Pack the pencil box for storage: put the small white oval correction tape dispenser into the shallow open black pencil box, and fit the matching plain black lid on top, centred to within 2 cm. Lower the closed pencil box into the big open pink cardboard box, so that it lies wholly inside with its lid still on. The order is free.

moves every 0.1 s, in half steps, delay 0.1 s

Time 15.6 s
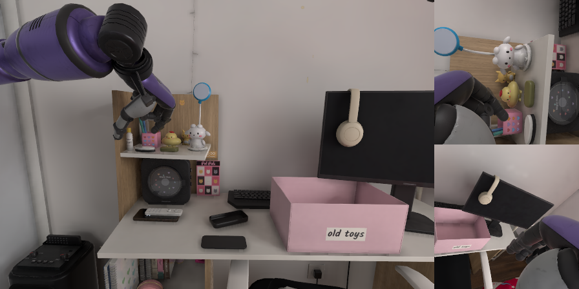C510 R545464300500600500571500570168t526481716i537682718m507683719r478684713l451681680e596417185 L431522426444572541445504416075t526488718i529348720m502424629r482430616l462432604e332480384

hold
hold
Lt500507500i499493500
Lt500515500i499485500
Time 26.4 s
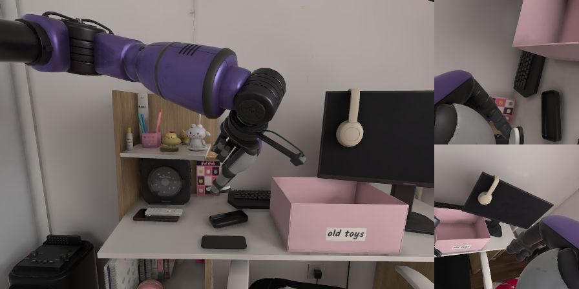C510 R545464300500600500571500570168t526481716i537682718m507683719r478684713l451681680e596418185 L502565409452585520465502406013t526446717i527393719m512422610r482425598l461426589e409467388

Re506508509 L512562562492484469500e472558516
L500544560494486468500e461554516
L490540545496488474500
L493530535498492479500
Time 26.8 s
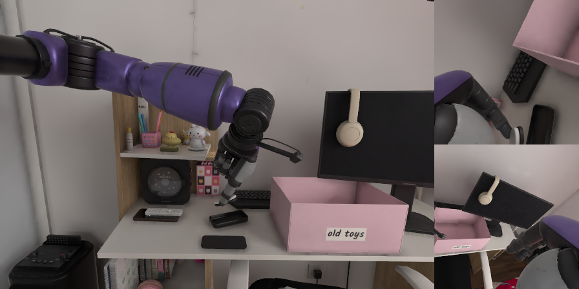C510 R544464300500600500571500570168t526481716i537682718m507683719r478684713l451681680e596416184 L504577420466594508478501402013t526446717i527393719m512422610r482425598l461426589e402475390

L495516519499496487500
hold
hold
hold
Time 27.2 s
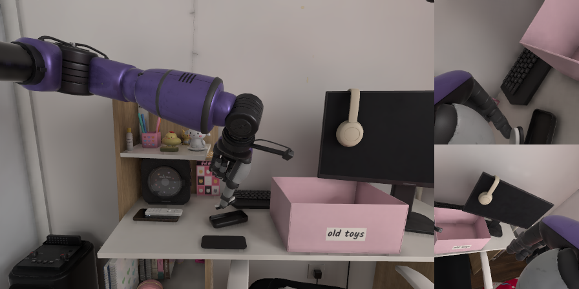C510 R545464300500600500571500570168t526481716i537682718m507683719r478684713l451681680e596417184 L504579423470595507480501402013t526446717i527393719m512422610r482425598l461426589e398477391

hold
L498500501502500499500
L496506500502502499500
L492526501500512496500
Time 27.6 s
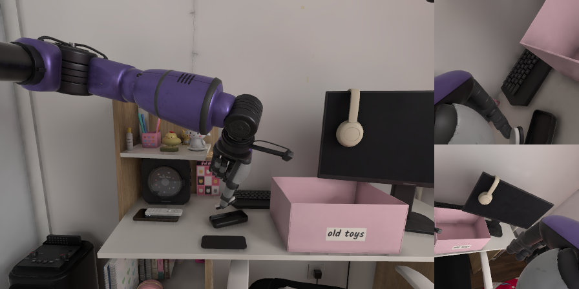C510 R545464300500600500571500570168t526481716i537682718m507683719r478684713l451681680e596417184 L504580423471595508479502402013t526446717i527393719m512422610r482425598l461426589e398478391

L486544503500520494500
L481546501498516494500e478528504
L481536497e496522501
L486522493
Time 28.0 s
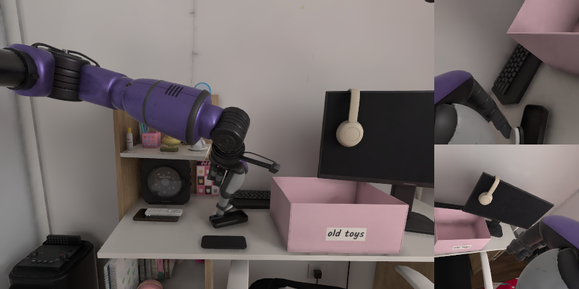C510 R545464300500600500571500570168t526481716i537682718m507683719r478684713l451681680e596417184 L502589424474596510469502405013t526446717i527393719m512422610r482425598l461426589e390481392

L489514494
L493506499
hold
L499498498
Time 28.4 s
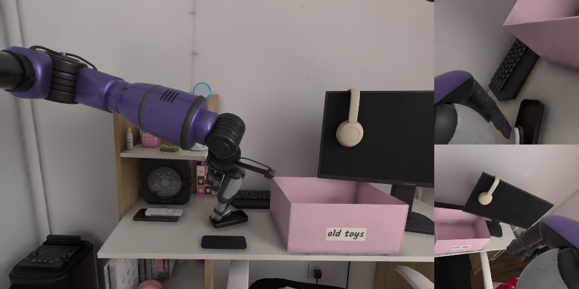C510 R545464300500600500571500570168t526481716i537682718m507683719r478684713l451681680e596417184 L500592423475596510469502405013t526446717i527393719m512422610r482425598l461426589e389482392

hold
hold
hold
hold
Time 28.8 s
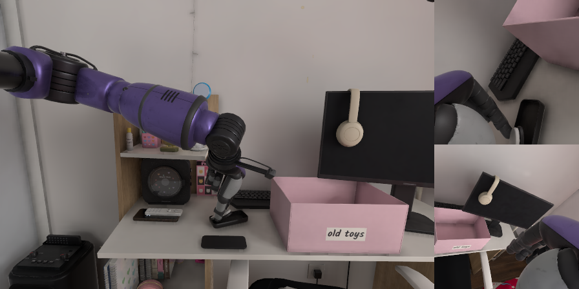C510 R545464300500600500571500570168t526481716i537682718m507683719r478684713l451681680e596417184 L501592423475596510469502405013t526446717i527393719m512422610r482425598l461426589e389482392

L498496501
hold
hold
hold
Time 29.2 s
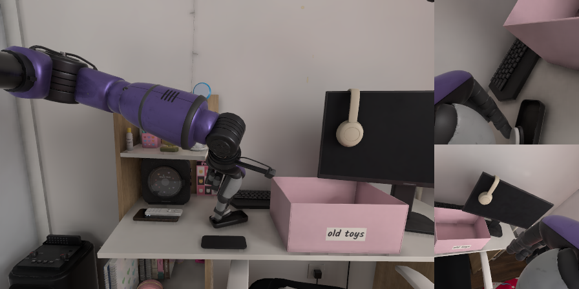C510 R545464300500600500571500570168t526481716i537682718m507683719r478684713l451681680e596417184 L501591423475596510469502405013t526446717i527393719m512422610r482425598l461426589e389482392

Lt502492498i501507498
Lt500498500i500502500l501500500
Lt500501500i500499500l500500501
Lt500502500i500498500l500500501
Lt500503500i500497500l501500500
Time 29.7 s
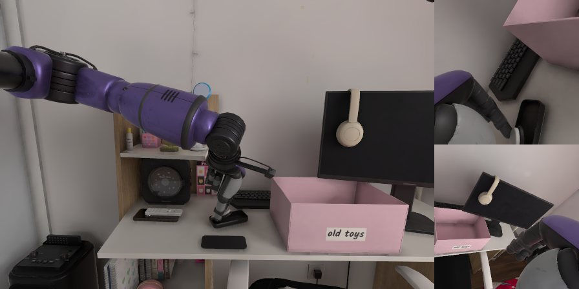C510 R545464300500600500571500570168t526481716i537682718m507683719r478684713l451681680e596417184 L501591423475596510469502405016t526448717i527391719m512422610r482425598l461426589e389482392

Lt500505500i499494500m500501502r500501502l501501501
Lt500508500i499490500m500502509r501504505l501503505
Lm500501507r501506508l502506507
Li500494500m499501512r500503511l501502506
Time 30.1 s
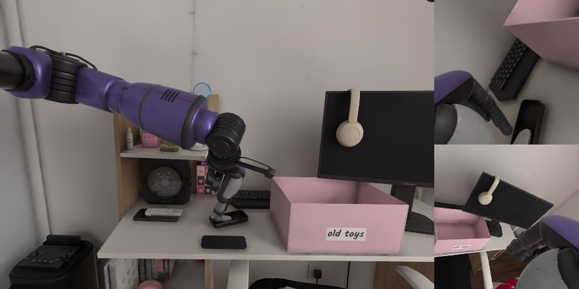C510 R545464300500600500571500570168t526481716i537682718m507683719r478684713l451681680e596417184 L501591423475596510469502405027t526456717i527381719m512423617r483429603l462430594e389482392

Li500498500m499500509l501501503
Lm499500509r500500504l501500503
Lr500500504l501500503
Lm500500504r500500504l501500503
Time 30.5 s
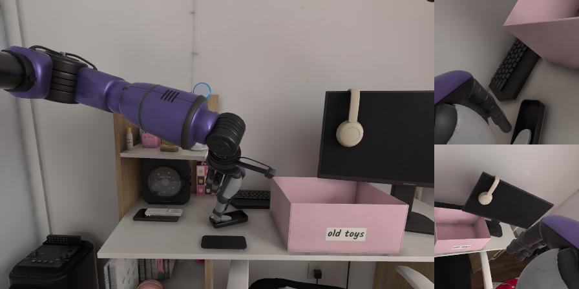C510 R545464300500600500571500570168t526481716i537682718m507683719r478684713l451681680e596417184 L501591423475596510469502405029t526457717i527378719m511424627r483430611l463431599e389482392

Lm500500503l500500503
Lr500500502l500500503
L499494496l500500503
L500478494
L506466483501498497500l501501502
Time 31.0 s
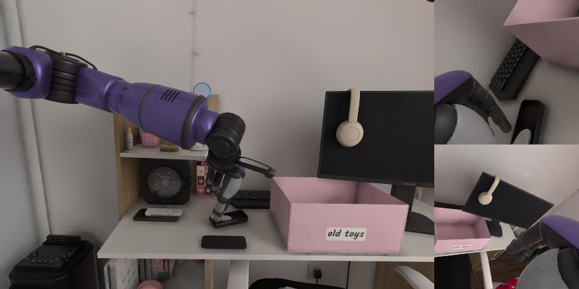C510 R545464300500600500571500570168t526481716i537682718m507683719r478684713l451681680e596417184 L501591423475596510469502405029t526457717i527378719m511424629r483430615l462431603e389482392

L521466451499492492500
L533478420497486488500e553506494
L532490412496480484500e553508494
L526498421495476483500
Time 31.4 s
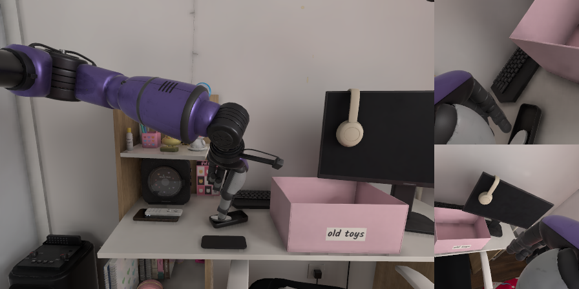C510 R545464300500600500571500570168t526481716i537682718m507683719r478684713l451681680e596416185 L506585412483598508477504403029t526457717i527378719m511424629r483430615l463432605e393481392

L517504429493474481500
L512506439493476481500
L508504456494482485500
L505504470494490491500
